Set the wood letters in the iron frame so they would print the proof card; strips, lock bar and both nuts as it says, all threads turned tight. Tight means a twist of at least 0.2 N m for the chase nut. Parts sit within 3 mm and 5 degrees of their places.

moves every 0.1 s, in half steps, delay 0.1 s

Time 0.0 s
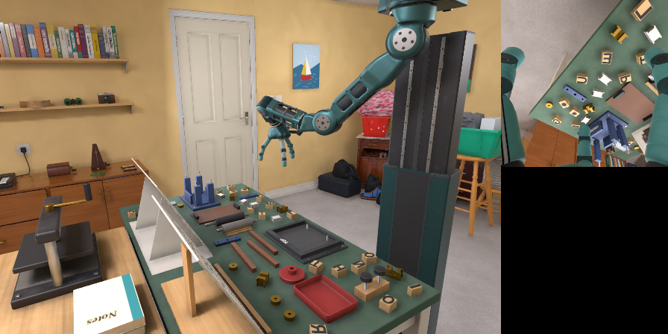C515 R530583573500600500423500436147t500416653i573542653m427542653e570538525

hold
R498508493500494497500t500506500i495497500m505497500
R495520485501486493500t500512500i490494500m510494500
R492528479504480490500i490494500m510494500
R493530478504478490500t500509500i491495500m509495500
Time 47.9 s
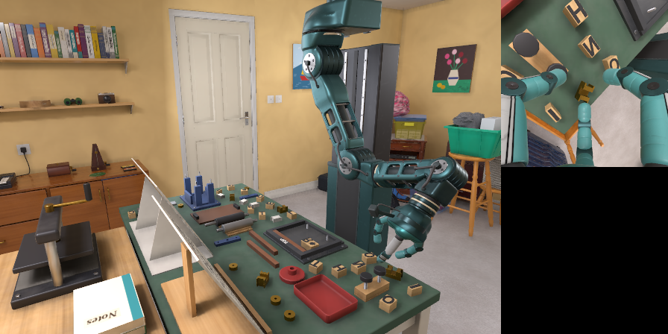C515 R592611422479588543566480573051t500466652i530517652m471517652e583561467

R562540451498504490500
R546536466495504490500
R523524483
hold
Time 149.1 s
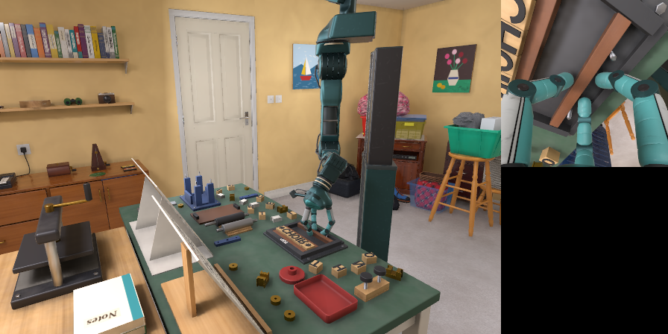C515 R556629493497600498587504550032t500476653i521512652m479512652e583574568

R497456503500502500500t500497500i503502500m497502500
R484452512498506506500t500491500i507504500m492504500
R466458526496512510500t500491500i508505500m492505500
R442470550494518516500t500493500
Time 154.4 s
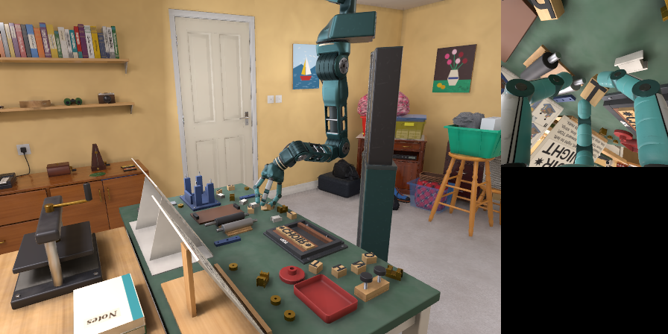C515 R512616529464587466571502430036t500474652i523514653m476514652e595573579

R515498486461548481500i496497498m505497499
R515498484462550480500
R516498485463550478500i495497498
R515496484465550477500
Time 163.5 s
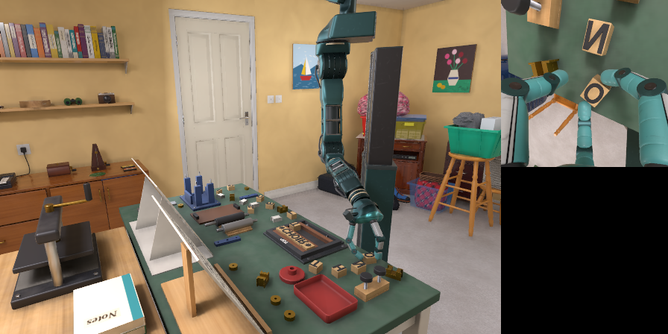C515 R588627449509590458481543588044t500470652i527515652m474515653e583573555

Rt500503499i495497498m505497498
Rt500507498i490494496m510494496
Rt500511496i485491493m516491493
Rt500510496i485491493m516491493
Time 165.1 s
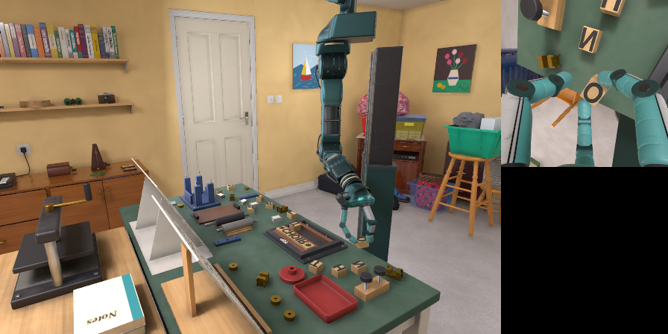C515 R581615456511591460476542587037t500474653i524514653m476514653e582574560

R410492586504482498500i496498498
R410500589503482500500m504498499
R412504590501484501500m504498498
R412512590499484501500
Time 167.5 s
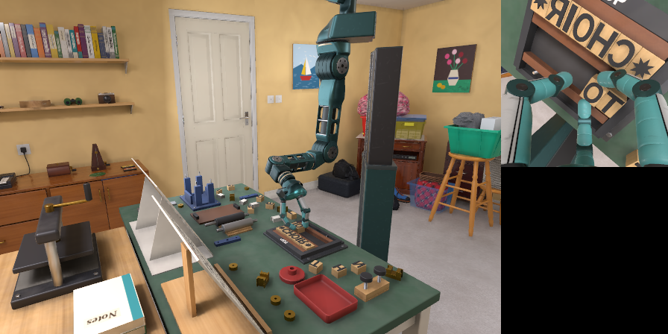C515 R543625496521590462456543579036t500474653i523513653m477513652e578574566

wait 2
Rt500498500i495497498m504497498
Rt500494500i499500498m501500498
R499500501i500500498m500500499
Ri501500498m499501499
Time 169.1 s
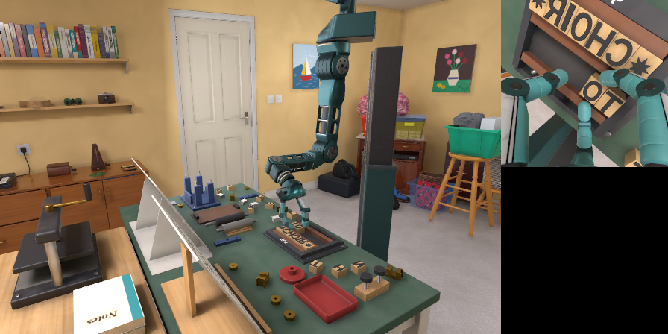C515 R542624497521590462456543579045t500468653i526515652m473516652e578574566

R510458480500498500500i503502500m498501500
R521470455500496497500t500498500i501501500
R535484427500496497500
R548494404500496497500
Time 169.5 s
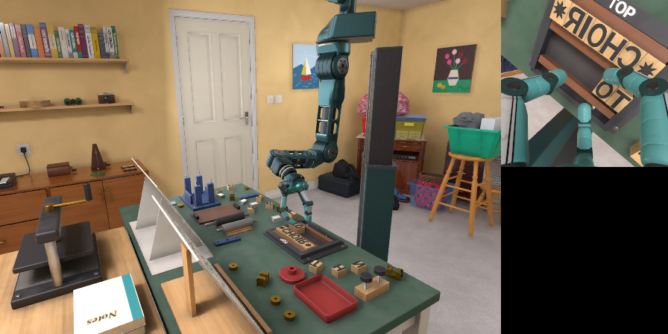C515 R546617490523590463455543578052t500466653i530518653m470517652e577574564

R556498392499496499500
R559500392497496497500
R562500394
R563498396
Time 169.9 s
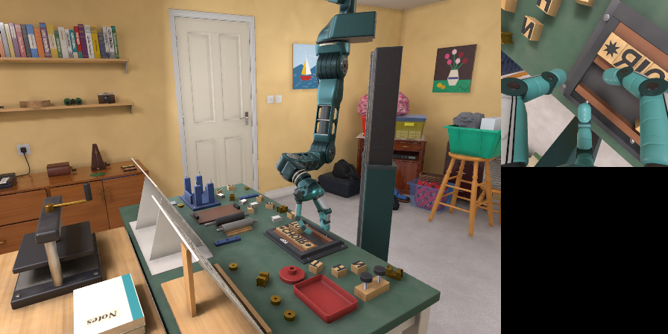C515 R557617468525590464453544577052t500466653i530517653m470517652e573572554

R566498398497502503500
R568500402497504503500
R559506419497504503500
R544510438499504501500
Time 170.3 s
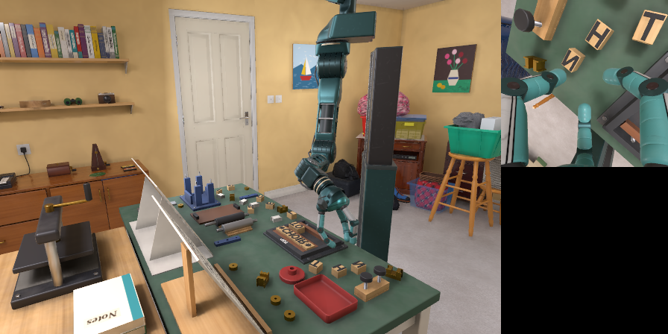C515 R569616449524590463454544577052t500466653i530517653m470517652e573570545

R525508463499502501500
hold
hold
hold
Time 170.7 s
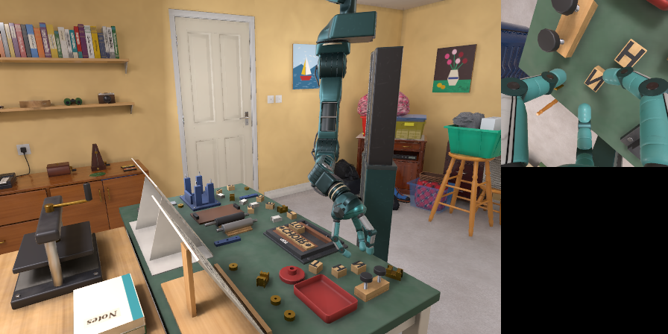C515 R575618440522590463454543578052t500466653i530517653m470517652e574568539

hold
hold
R504516496
R505532491
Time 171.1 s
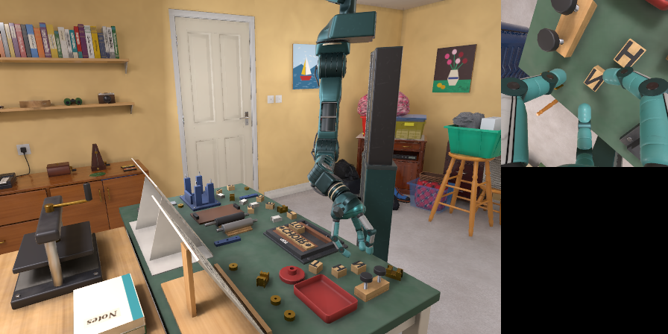C515 R575618441522590462454544577052t500466653i530517653m470517652e574568539

R506536490
R505532491500502500500
R504526493
R503518497
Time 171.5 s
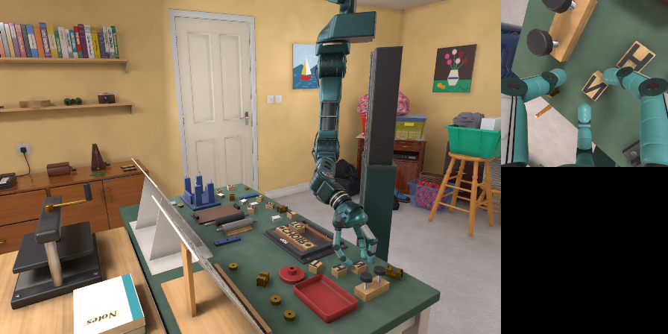C515 R577625439522590463455543578052t500466653i530517653m470517652e574567536

R501508499
hold
hold
Rt500503500i497498500m502499501
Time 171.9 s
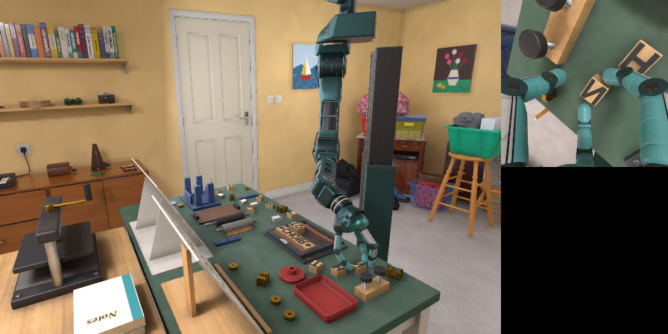C515 R577627438522590462455544578052t500466653i530517653m470517652e574567535

Rt500506500i495497500m504498500
hold
Rt500505500i495497500m505497500
Rt500503500m505497500
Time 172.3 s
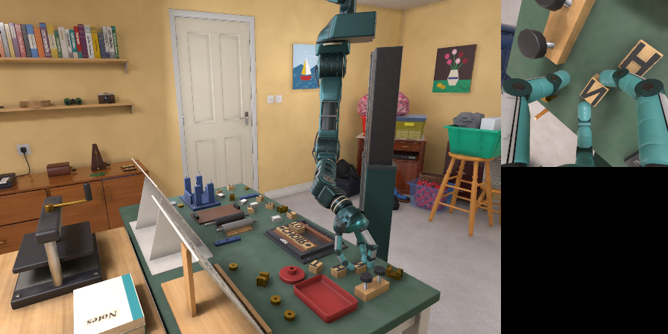C515 R577627438522590462455543578042t500471653i525515653m473516652e574567535

Rt500502499i497498499m502499499
Rt500506498i493496497m506496497
Rt500501500i499499500m503499500
Rt500499501i499499500
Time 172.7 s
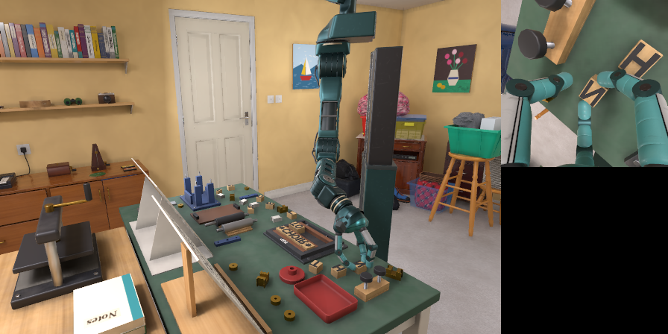C515 R577627438522590462455544578035t500477651i523513652m476514652e574567535

Rm503498500
hold
Ri498499499
R500496500m504498499
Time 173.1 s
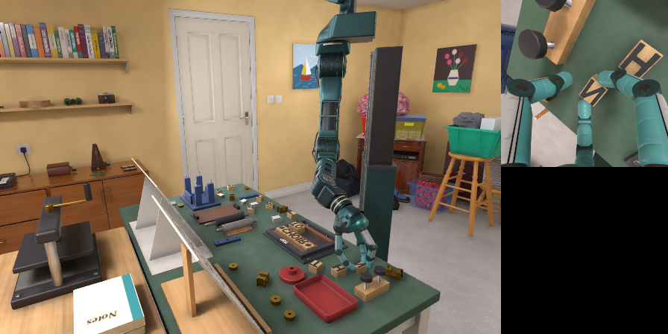C515 R577627438522590462455544578037t500474653i524514653m476514653e574567535

R500474500
R497452503i497498499
R487448515499496499500m504498499
R472456534498494496500
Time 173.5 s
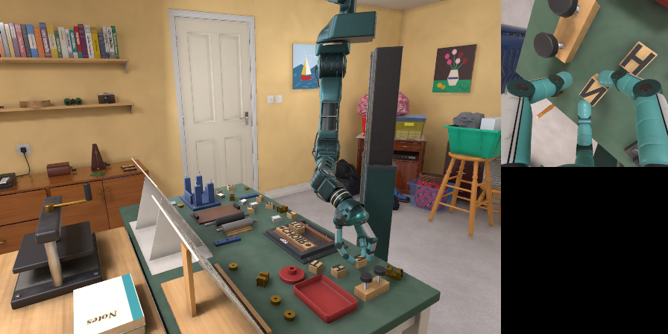C515 R576619439522590462454544577037t500474653i524514653m477513653e574568538

R455460559497496495500
R441466581496496496500i496497499
R438482594497496497500i495497498
R438496600
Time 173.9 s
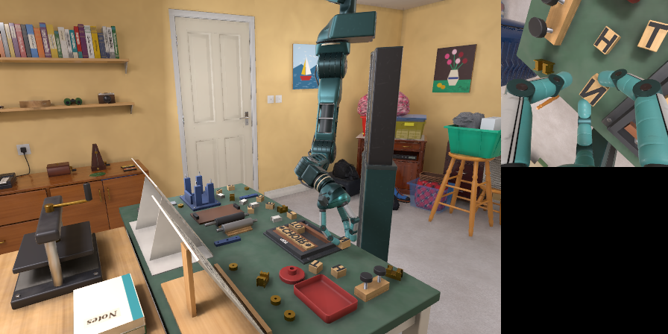C515 R565612455526588460453548574037t500474653i524514653m477513653e573571549

R441502603m504498498
R441502603503502503500i495497498
R444508603504504504500m505497498
R449518599506506502500
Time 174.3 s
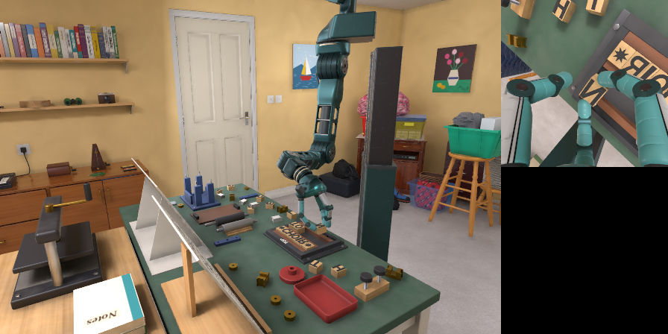C515 R553613476524589461454546576036t500474653i523513652m477514653e575574561

R461526583506506502500
R471530560504504504500i495497498
R486522531
R495510509
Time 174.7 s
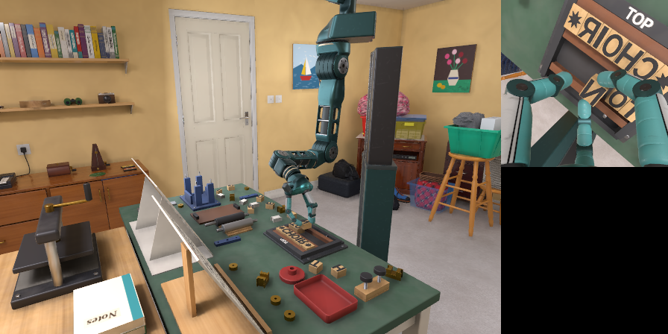C515 R546618490522590462455544578036t500474653i523513652m477514653e578574566

Ri494497498
Rm506497498
hold
R500500500
R501504501
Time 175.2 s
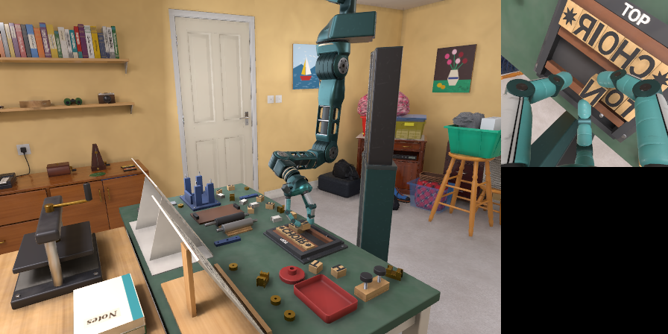C515 R546618490522590462455543578036t500474653i523513652m477514653e578574566

R501512501m506496498
R499522501
R499526501
R499520501
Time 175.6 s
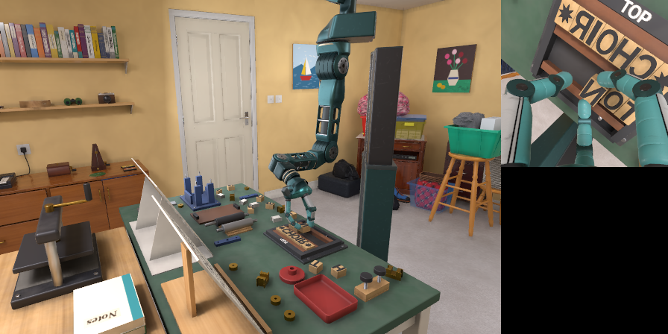C515 R546622490522590462455544578036t500474653i523513652m477513653e578574566

R499514501i493496499m507496498
R497508503i493496498
R497504503
R499502504m507496497
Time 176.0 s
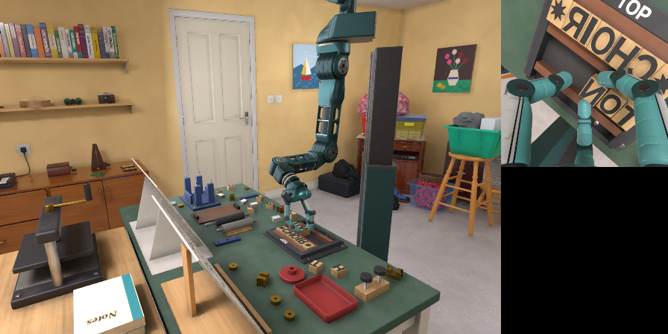C515 R546624491522590462455544578036t500474653i523513653m477513653e578574566

hold
R499502501
hold
R500500500i493496497
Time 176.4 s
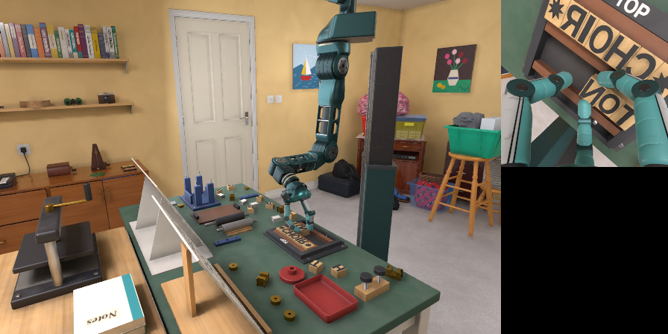C515 R546625491522590462455544578036t500474653i523513653m477513653e578574566

hold
Rt500496500i497498497m503498497
Rt500494499i499499497m501499497
Rt500495500i500500498m500500498
Rt500497500i501500499m500500499
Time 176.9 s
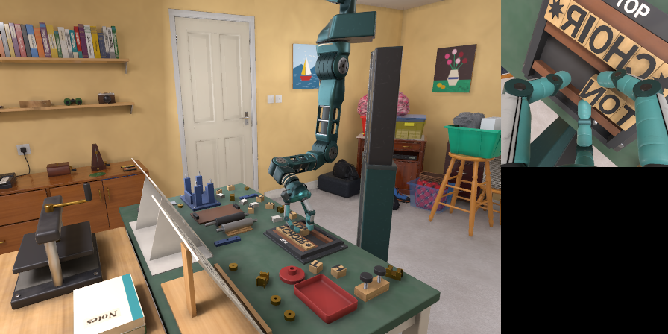C515 R546625491522590462455544578039t500471653i523514652m476514651e578574566

Rm499500499
Ri501501500m499501500
Ri502501500m498501500
Rm498501501
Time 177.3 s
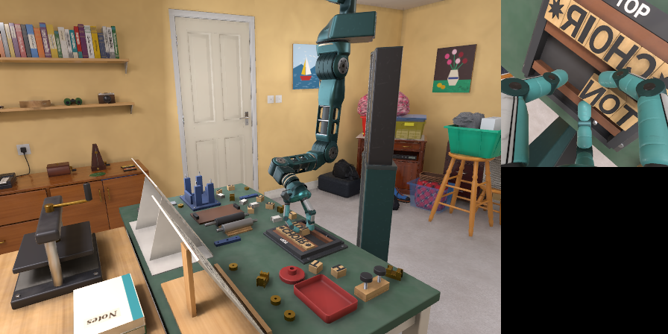C515 R546625491522590462455543578043t500468653i525514651m475514650e578574566

Ri502501501m498501502
Ri502501501m498501502
hold
R500490500i501501501m498501501
R500468500
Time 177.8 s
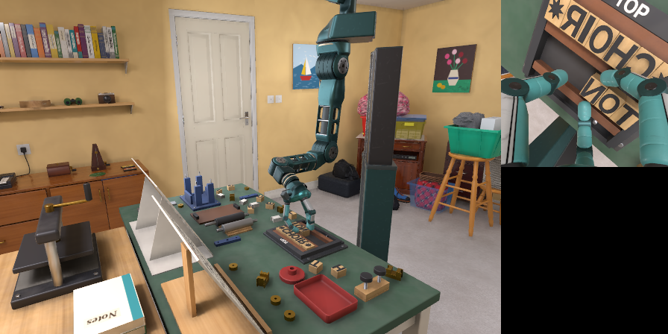C515 R546624491522590462455543578046t500468653i527516652m473515652e578574566

R504456504499500499500t500498500i503501501m497502500
R512462511498498496500i502501500
R519470517498498496500
R523474523500498494500
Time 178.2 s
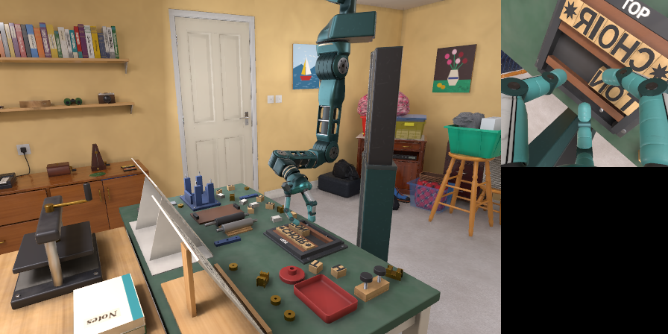C515 R548616493523589462455545577051t500466653i529517653m470517653e580574567

R520478520
R512488511500500497500
hold
hold
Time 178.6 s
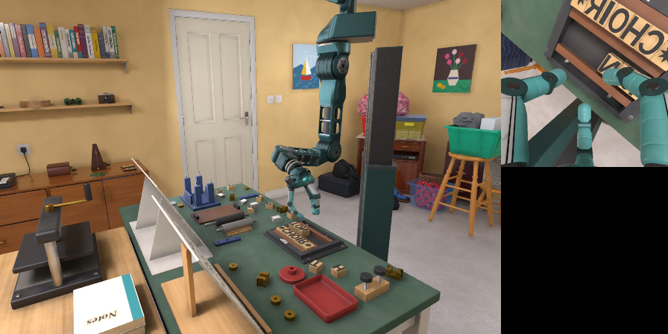C515 R551613496525589461456546577052t500466653i530517652m470517653e583574569

hold
B501500502
B506500509
B514500521
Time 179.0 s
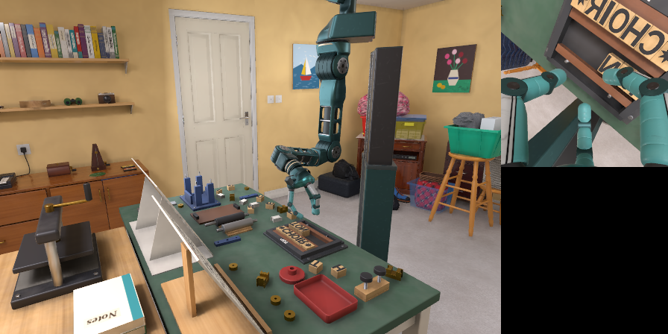C515 R551613495525589462456546577052t500466653i530517652m470517653e582574569

B521501535
R494502500 B528501549
B534502558
R499502499 B540503566
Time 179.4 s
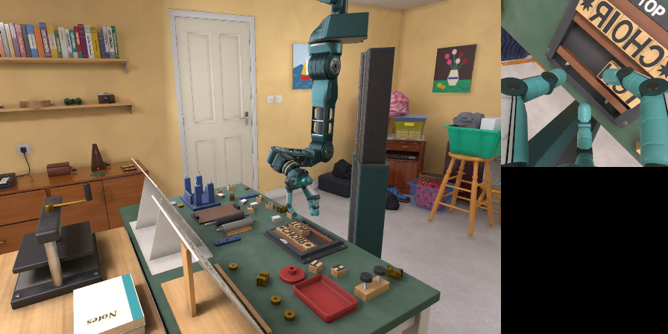C515 R549613493529589464448546572052t500466653i530517652m470517653e574574569

R501500499 B544503573
R501500499500498500500 B548504577
B549504581
B550504582
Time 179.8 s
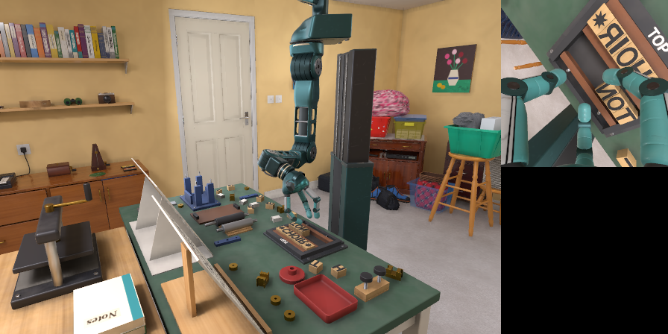C515 R547613485537589473432546557052t500466653i530517652m470517653e551574565

B549504580
B548504577
B545504572
B540503563
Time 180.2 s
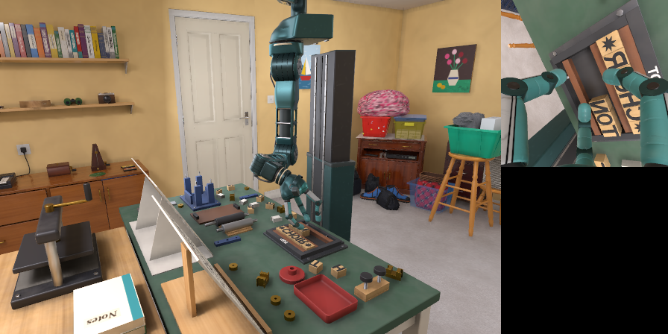C515 R546613477543589482421546540052t500466653i530517652m470517653e532574556

B535503555
B529502545
R501500501 B523502534
B515501522
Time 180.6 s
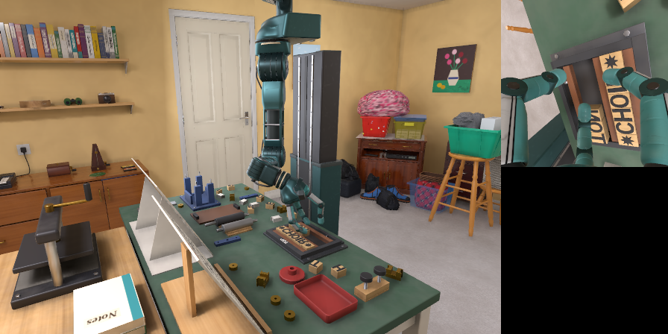C515 R547613473545589488416546529052t500466653i530517652m470517653e523574550

B508501511
R501498501500502500500
hold
hold
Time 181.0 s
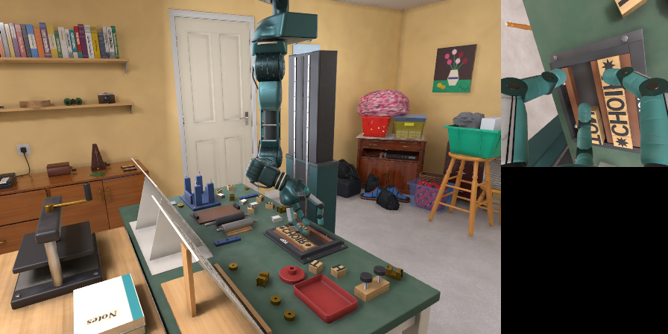C515 R546613472545589489416546527052t500466653i530517652m470517653e520574547

hold
hold
R475500516507512498500 B500500500
R450500536514526494500
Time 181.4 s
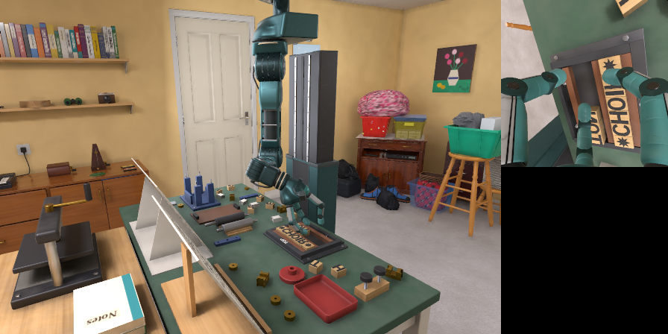C515 R546613472545589489416546528052t500466653i530517652m470517653e520574547

R423502557522540490500
R405502568528548490500
R397502574531554490500
R397502574531556490500
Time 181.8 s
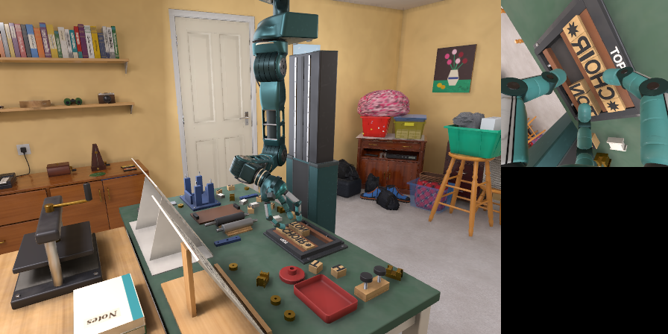C515 R526613486549587489436544563052t500466653i530517652m470517653e526574556

R398502575531556490500
R401500578532556491500
R408502579531558493500
R416502580528558493500
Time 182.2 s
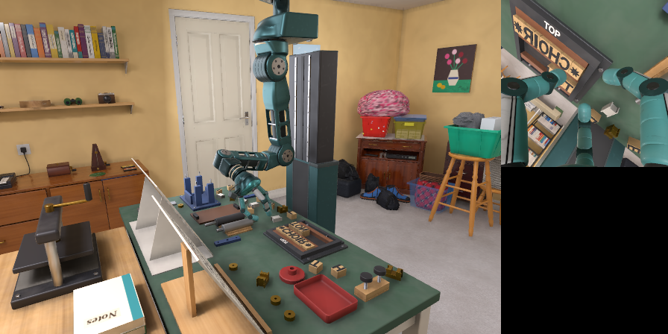C515 R508613500551585487467533588052t500466653i530517652m470517653e531574555

R425500578527560497500
R434500575524560503500
R444500578522560506500
R454498582522560509500
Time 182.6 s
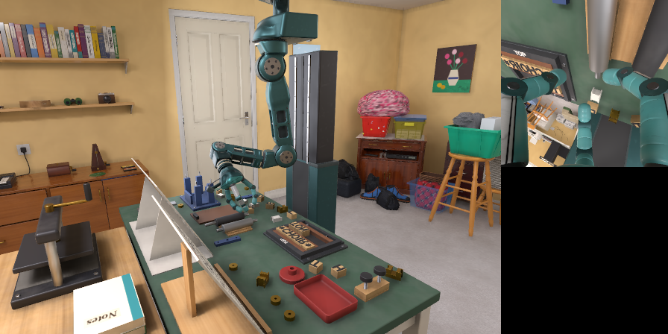C515 R491613518544587478515517597052t500466653i530517652m470517653e535573549

R463494584523560510500
R471494584525560511500
R475494582525558514500
R479494581525558517500
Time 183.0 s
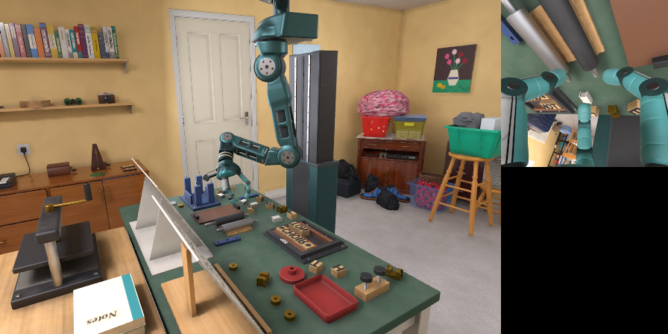C515 R484612536527594477555505583052t500466653i530517652m470517653e540572541

R482494580525558517500
R483494579525558517500
R485496580525558517500
R487496584522558517500
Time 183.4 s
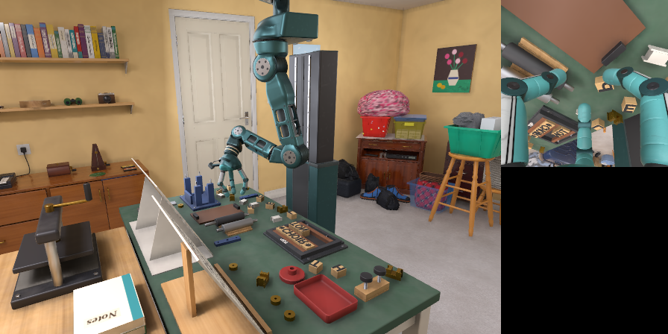C515 R481611550509598484581502558052t500466653i530517652m470517653e542570534

R485498586521560519500
R483500589518560522500
R479502593517558523500
R475504598514558523500
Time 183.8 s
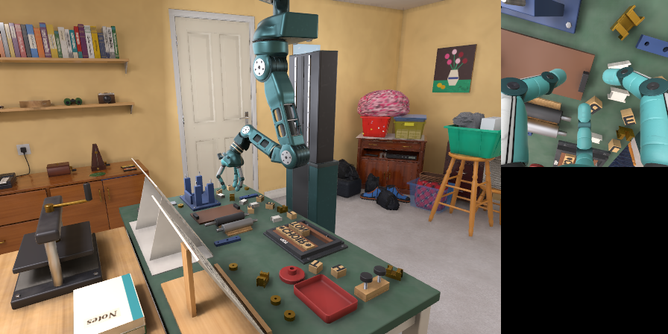C515 R477611569491599496598510519052t500466653i530517652m470517653e541568524

R464512604511558526500
R450518611509558529500
R444524614506556529500
R444524608506554529500
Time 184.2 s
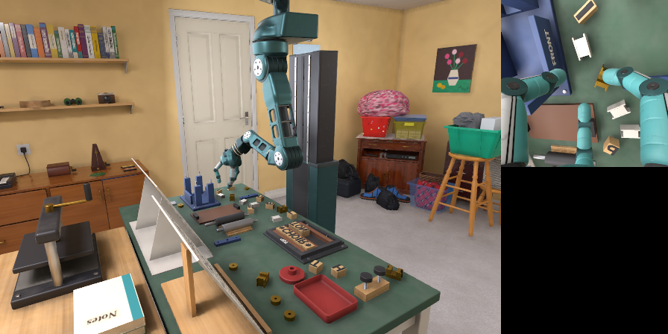C515 R469614591473596510594528480052t500466653i530517652m470517653e535570524

R450522589506544527500
R459516565505532521500
R475510537503518511500
hold
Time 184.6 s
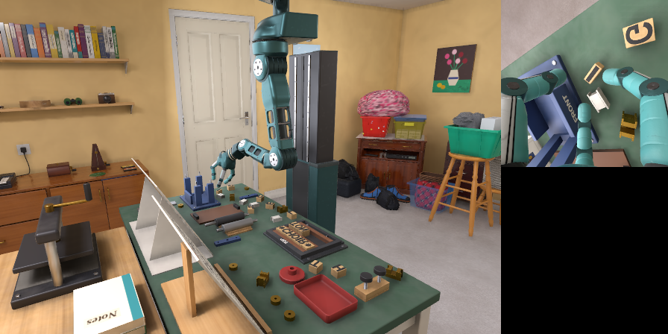C515 R459618608462590521579543456052t500466653i530517652m470517653e531572532

R499500501501502501500
hold
hold
R495516503
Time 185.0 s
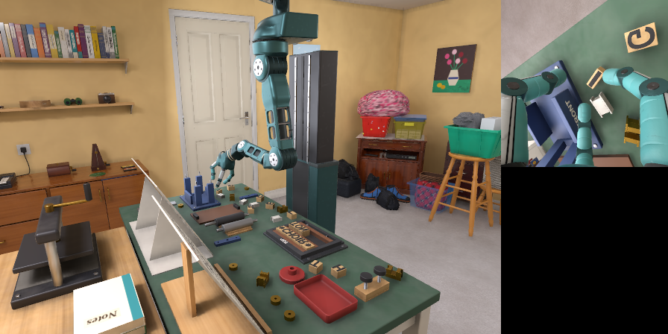C515 R459618609462590522578544455052t500466653i530517652m470517653e530572533

R490532505
R489536506
R490532505
R492524503
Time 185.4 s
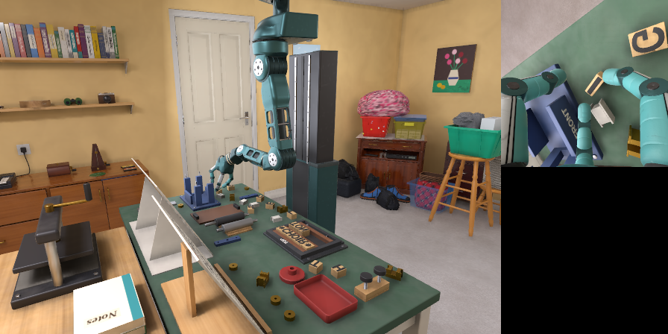C515 R457625610462590522578544455052t500466653i530517652m470517653e529573535

R496518502
R499510501
hold
hold
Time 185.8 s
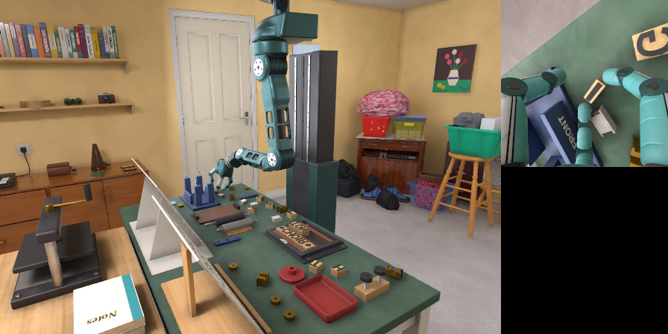C515 R456627610462590522578544455052t500466653i530517652m470517653e529573536

Rt500503500i498499500m503499500
Rt500505500i496498500m504497500
Rt500505500
Rt500505500i496498500m504497500
Rt500504500i496498500m504498500
Rt500504499i496497499m505497499
